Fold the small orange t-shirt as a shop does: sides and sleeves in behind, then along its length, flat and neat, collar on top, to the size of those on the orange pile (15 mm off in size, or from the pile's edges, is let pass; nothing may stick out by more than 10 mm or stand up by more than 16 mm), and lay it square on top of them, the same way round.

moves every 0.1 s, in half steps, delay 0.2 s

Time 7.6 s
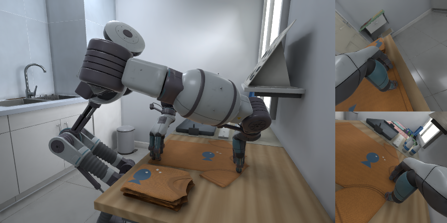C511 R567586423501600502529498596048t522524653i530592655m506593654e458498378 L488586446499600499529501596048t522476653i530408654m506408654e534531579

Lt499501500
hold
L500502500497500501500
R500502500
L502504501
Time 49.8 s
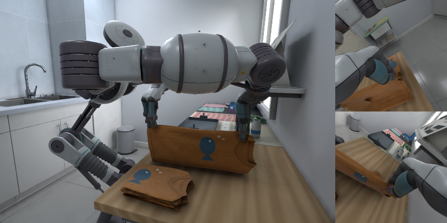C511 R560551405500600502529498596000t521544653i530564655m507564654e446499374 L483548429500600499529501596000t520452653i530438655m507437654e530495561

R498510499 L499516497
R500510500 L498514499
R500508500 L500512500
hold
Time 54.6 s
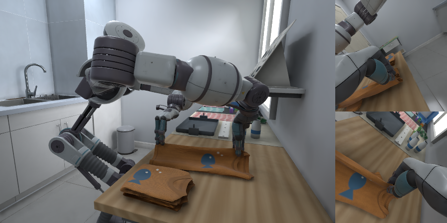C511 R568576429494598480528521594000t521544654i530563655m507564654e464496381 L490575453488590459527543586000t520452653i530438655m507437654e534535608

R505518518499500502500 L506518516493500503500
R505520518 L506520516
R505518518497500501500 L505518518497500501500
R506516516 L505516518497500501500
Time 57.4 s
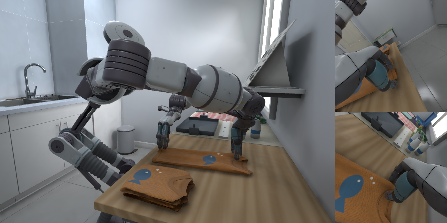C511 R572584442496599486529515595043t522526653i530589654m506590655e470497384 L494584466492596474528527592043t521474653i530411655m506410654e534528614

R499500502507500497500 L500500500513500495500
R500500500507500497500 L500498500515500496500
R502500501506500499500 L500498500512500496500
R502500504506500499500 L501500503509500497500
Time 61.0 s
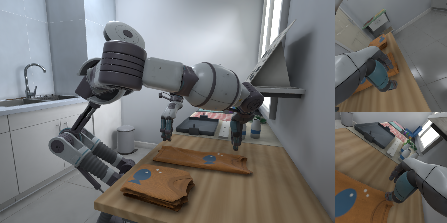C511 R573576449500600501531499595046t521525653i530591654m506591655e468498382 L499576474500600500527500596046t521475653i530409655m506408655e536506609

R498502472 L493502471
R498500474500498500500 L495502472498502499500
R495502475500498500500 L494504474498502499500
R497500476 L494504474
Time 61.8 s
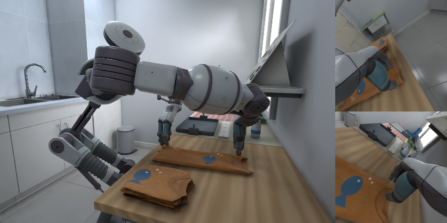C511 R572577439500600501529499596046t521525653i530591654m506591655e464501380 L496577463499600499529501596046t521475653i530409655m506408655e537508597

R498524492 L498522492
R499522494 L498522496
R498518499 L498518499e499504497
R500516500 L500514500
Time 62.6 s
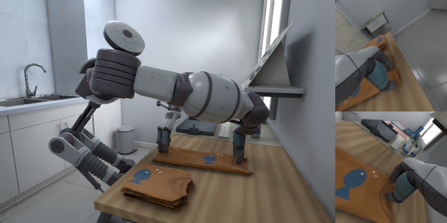C511 R571585436500600501529499596046t521525653i530591654m506591655e464503380 L496585461499600499529501596046t521475653i530409655m506408655e537512594

R499508502 L500506500
hold
hold
hold
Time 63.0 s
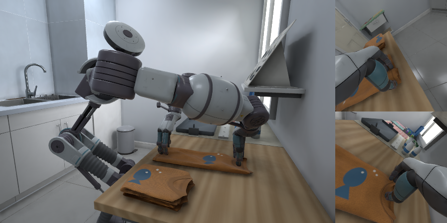C511 R571587436500600501529499596046t521525653i530591654m506591654e464504380 L496587460499600499529501596046t521475653i530409655m506409654e537514594

Rt500504500i500497500m500496500 Lt500497500i500503500m500503500
Rt500505500i500496500m500495500 L500504500t500495500i500505500m500505500
Rt500505500i500496500m500495500
Rt500504500i500496500m500495500 Lt500496500i500505500m500505500
Rt500504500i500496500m500495500 Lt500497500i500505500m500505500
Rt500504500i500496500m500495500 Lt500497500i500505500m500505500
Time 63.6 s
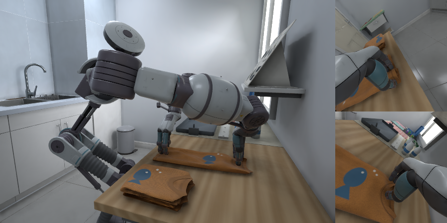C511 R571587436500600501529499596038t522528653i530587654m506587654e464504380 L496587460499600499529502596038t521471653i530412655m506412654e537514594

Rt500504500i500496500m500495500 Lt500497500i500505500m500505500
Rt500504500i500496500m500495500 Lt500496500i500505500m500505500
Rt500504500i500496500m500495500 Lt500496500i500505500m500505500
Rt500505500i500495500m500495500 Lt500496500i500505500m500505500
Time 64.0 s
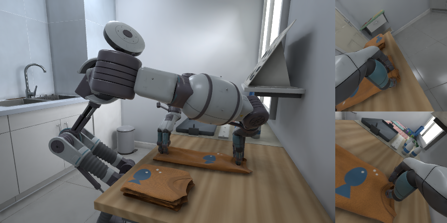C511 R571587436500600501529499596029t522532653i530583654m506581654e464504380 L496587460499600499529502596030t521468653i530418655m506418654e537514594

Rt500505500i500495500m500495500 Lt500496500i500505500m500505500
Rt499505500i500495500m500495500 Lt500496500i500506500m500505500
Rt499505500i500495500m500495500 Lt500496500i500506500m500505500
Rt500505500i500495500m500495500 Lt500496500i500506500m500505500
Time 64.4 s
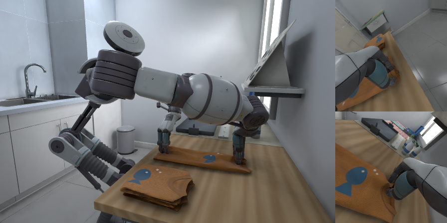C511 R571587436500600501529499596019t522537653i529578655m506575654e464504380 L496587460499600499529502596020t521464653i530423655m506424655e537514594

Rt500506500i500495500m500495500 Lt500495500i500506500m500505500
Rt500506500i500495500m500495500 Lt500495500i500507500m500505500
Rt500506500i500494500m500495500 Lt500495500i500507500m500506500
R501504498t500507499i500494499m500495500 Lt500494500i500508499m500506500
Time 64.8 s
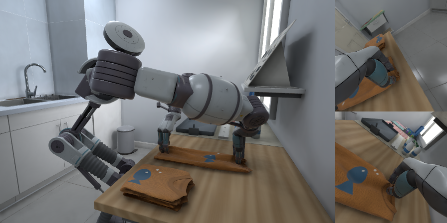C511 R571587436500600501529499596008t522542654i529572655m506569654e464504380 L496586460499600499529502596010t522460653i530430655m506429655e537514594

R501504498t500508499i500493499m500495500 L502506501t500493499i500504498m500506499
Rt500504499m500495500 Lt500495499i500505498m500502499
Rt501515495i500490496m500496497 Lt501482495i499513495m501506497
Rt503529489i499481492m501491495 Lt503469489i499520492m501510495
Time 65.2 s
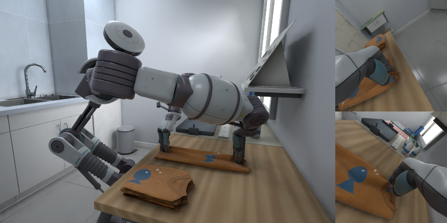C511 R571587436500600501529499596001t522545654i530568655m506564655e464504380 L496586460499600499529502596004t521459655i530435656m506434656e537514594

Rt504539483i499475489m501489493 Lt505460483i498525488m501513493
Lt505460483
hold
hold
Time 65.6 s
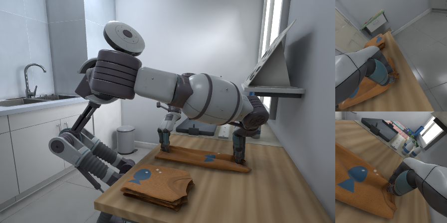C511 R571587436500600501529499596000t522547654i529567655m506562654e464504380 L496586461499600499529501596002t520459654i527437655m506436655e537514594

Rm502491495
hold
hold
R499500497 L499500497
R499496494 L499496494
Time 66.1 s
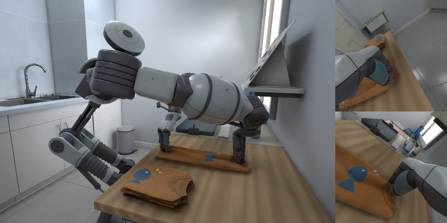C511 R571587436500600501529499596000t522547654i529567655m506561653e464504380 L496586461499600499529501596001t521458654i531437655m506436654e537514594

R498492492 L497492493
R500486490 L497488493
R498482489 L497484491
R497480491 L497482491
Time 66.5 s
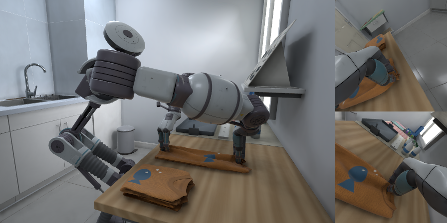C511 R571585435500600501529499596000t522547654i529567655m506561653e464503380 L495585459499600499529501596001t521458654i531437655m506436654e537513593

R496480488 L495480489
R497478486 L496478488m501511494
R496476485 L496478485e499480484
R496476485 L494476484
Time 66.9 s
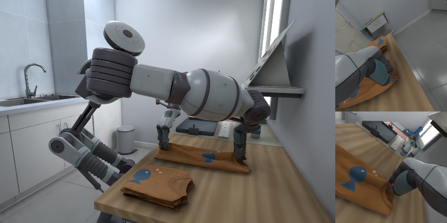C511 R570581433500600501529499596000t522547654i529567655m506561653e462503379 L495581457499600499529501596001t521458654i531437655m506436654e537512591

R495474482 L492476483
R496476481 L494476484
R496474481 L495476482
R496474481 L494474481
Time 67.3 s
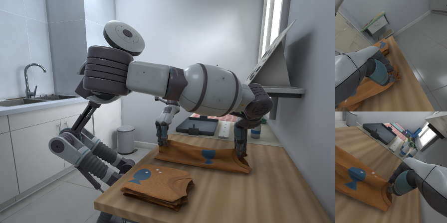C511 R569576429500600501529499596000t522547654i529567655m506561653e460501378 L493576454499600499529501596001t521458654i531437655m506436654e536508588

R494472481 L492476483
R494474481 L494476484
R495474482 L494476484
R497476483 L494476484498500499500e499504484
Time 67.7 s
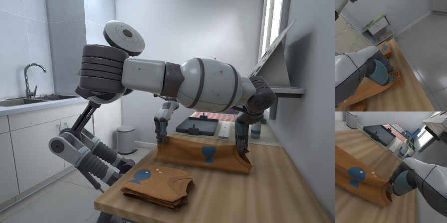C511 R568570425500600501529499596000t522547654i529567655m506561653e457500378 L492571450499600499529501596001t521458654i531437655m506436654e536506584

R496476485 L496478485e499516484
R495478487 L496480488e499518487
R496478488 L496478488e500506490
R496482488 L498482489
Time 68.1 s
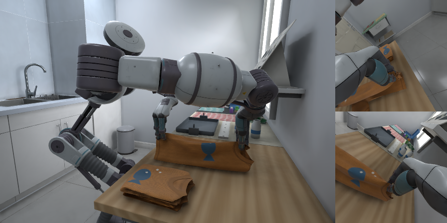C511 R568565421500600501529499596000t522547654i529567655m506561653e455500377 L491566447500600498529502596001t521458654i531437655m506436654e536506581

R498482489 L498482489
R498484492 L497486491
R497488493 L497488493
R499490494 L498490496
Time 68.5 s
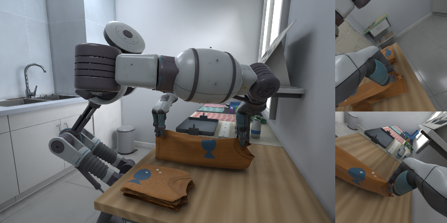C511 R567561419500600501529499596000t522547654i529567655m506561653e454500376 L491562444500600498529502596001t521458654i531437655m506436654e535506579

hold
hold
R500500500
hold
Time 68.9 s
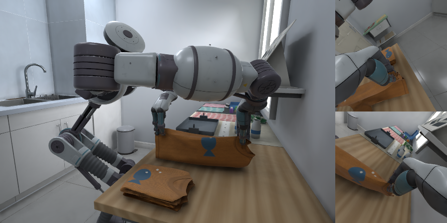C511 R567559418500600501529499596000t522547654i529567655m506561653e453499376 L490560444500600498529502596001t521458654i531437655m506436654e535505577

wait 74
R501498503 L501498503
R501498506 L501496506
R503496509 L503494509
R503496509 L503494509
R504496512 L504496512
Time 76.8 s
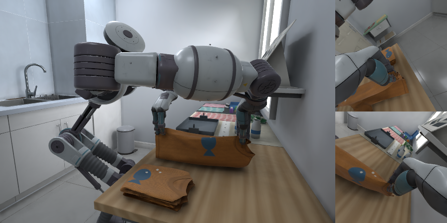C511 R567559419500600501529499596000t522547654i529567655m506561653e453499376 L490560444500600498529502596001t521458654i531437655m506436654e535505578

R504498512 L503498514
R504500515 L504500515
R506504516 L506502519
R506510519 L507508522
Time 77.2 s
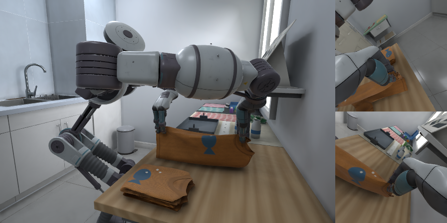C511 R568558421500600501529499596000t522547654i529567655m506561653e454499377 L491559447500600498529502596001t521458654i531437655m506436654e536505581

R505514521 L507514522
R507518522 L507518522
R507522522 L509520523e501504523
R507524522 L506522523
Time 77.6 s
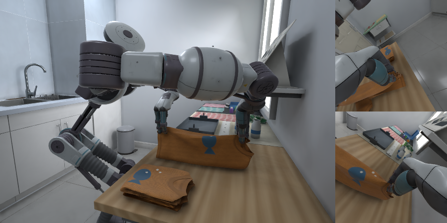C511 R569561425500600501529499596000t522547654i529567655m506561653e456498377 L493561452500600498529502596001t521458654i531437655m506436654e536506585

R507522522 L506522523
R505524521 L507522522
R505524521501500498500 L506522519
R505524521 L506524519502500501500
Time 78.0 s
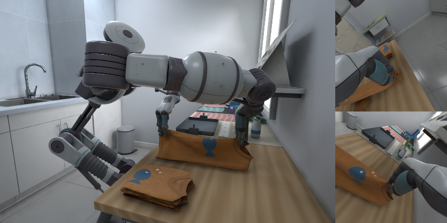C511 R570566430500600501529499596000t522547654i529567655m506561653e459498378 L494566457500600498529502596001t521458654i531437655m506436654e537508590

R505524521 L505524521
R505526521e515512503 L504526519
R506526519 L505526518
R508526517 L508526517
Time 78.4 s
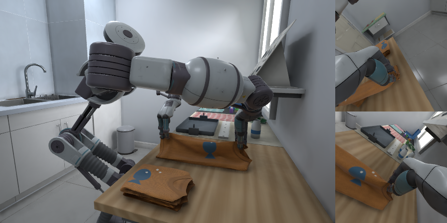C511 R571571435501600501529499596000t522547654i529567655m506561653e461499379 L495571461499600499529501596001t521458654i531437655m506436654e537512595

R506528519 L506526516
R505526518 L503526517
R506524516 L504524515
R504520515 L504522515e500506514
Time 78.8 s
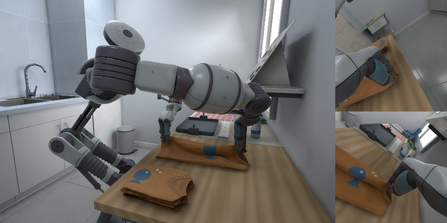C511 R573577439501600501529498596000t522547654i529567655m506561653e464501380 L496577464499600499529501596001t521458654i531437655m506436654e537515599

R504520515 L504520512
R504518512 L502516511
R505516511 L503516509
R503514509 L503514509
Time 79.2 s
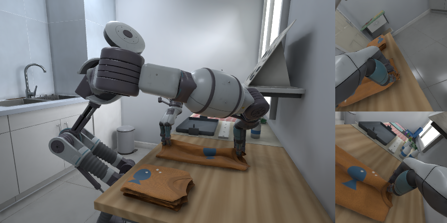C511 R574581442501600501529498596000t522547654i529567655m506561653e466502381 L497581467499600499529501596001t521458654i531437655m506436654e536517602

R503512509 L503512509
R502510508 L502510508
R503508507 L503508507
hold
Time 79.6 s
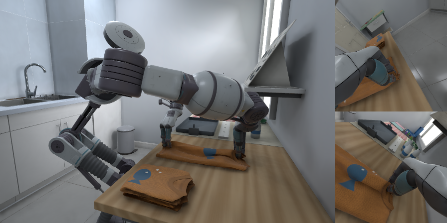C511 R574584444501600501529498596000t522547654i529567655m506561653e468502382 L498584469499600499529501596001t521458654i531437655m506436654e536519604

hold
hold
hold
hold
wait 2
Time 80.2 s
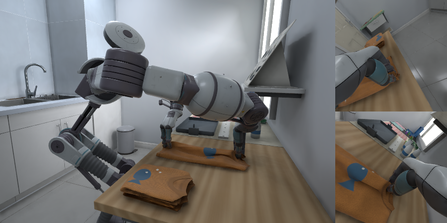C511 R575585445501600501529498596000t522547654i529567655m506561653e469503382 L498585470499600499529501596001t521458654i530436655m506437654e536520605

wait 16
Li497525488
hold
hold
hold
hold
hold
hold
hold
hold
hold
hold
R499504502 L500504500
R499508502 L500508500
R502512501 L500510500
R502510501 L501510503
R500506500
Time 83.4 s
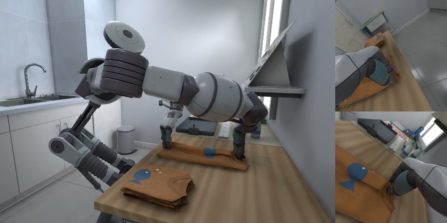C511 R574586445501600501529498596000t522547654i529567655m506561653e469503382 L498586470499600499529501596001t521458654i530436655m506437654e536520605

L500504500
hold
L500504500
R500504500
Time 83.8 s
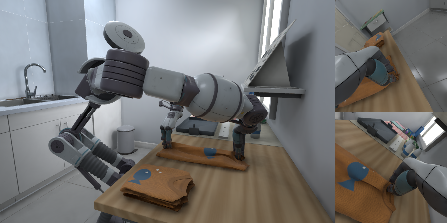C511 R575586445501600502529498596000t522547654i529567655m506561653e469503382 L498586470499600499529501596001t521458654i530436655m506437654e536521605

Rt504536484i499476489m501491495
R501504503t502523490i500487493m500500498 L501504503t503475490i499513494m501501497
R502504504t500498498i500512501m500517501 L503504507t501500498i499490500m500486500
R501504506t498480499i498519500m500524501 L502504508t500518500i499477500m500479501
R501504506t499475500i499523499m501521501 L502504508t500523500i499473499m500475501
R503502507t499477500i499521498m500518500 L502502508i499475498m500481500
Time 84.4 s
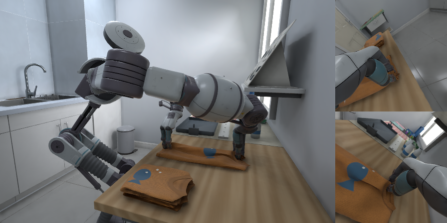C511 R575587445501600502529498596000t522548653i530569655m506564653e469503383 L498586470499600499529501596003t521456653i531434655m506432653e536521605

R503502507t500491500i500516498m500510500 L503502507t500508500i499481498m500490500
R501502506i500507500m500505501 L503502507t500503500i500488498m500496500
R501500506t500501501i500498501 L503502507t500501500i501500501m500500501
R501500506t500505500i500501501m500501500 L502502508i501506502
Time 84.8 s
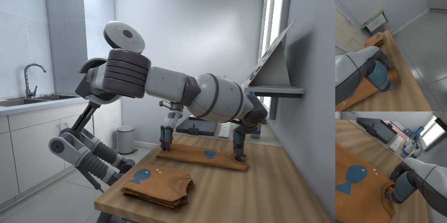C511 R575587447501600501529498596048t521524653i529594653m506590654e470503383 L499587472499600499529501596051t521477653i529405653m506407654e536521607

R503500507t501509499i500499500m500499499 L502502508t501494500i500502502e500490507
R503500507t501513498i500497500m500498499 L502502508t501487499i500503500m500502499e500492507
R503500507t501512498i500494499m500497499 L503502507t501482497i500505499m500504498
R503502507i500495500 L503502507i500506499m500505499
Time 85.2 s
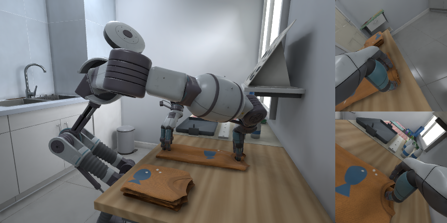C511 R575587448501600501529498596046t521528653i529596654m506591654e471503383 L499587474499600499529501596051t521477653i530404655m506407655e536521609

R503500507t500502500i500498500m500498500 L504502508t500495499i500503500
R501500506t499498501i500501501 L503500507t500502501
R501500506t499497501m500499501 L503500507t500504502
R501500506 L503502507t500504501i500499500
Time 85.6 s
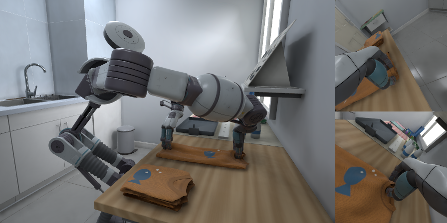C511 R576587449501600501529498596030t522539651i529590654m506588653e472503384 L500587475499600499529501596030t522460651i530409654m506412653e535521610

R503500507t500498501m500499501 L503502507t500503501m500501501
L501500506
Lt500502501
hold
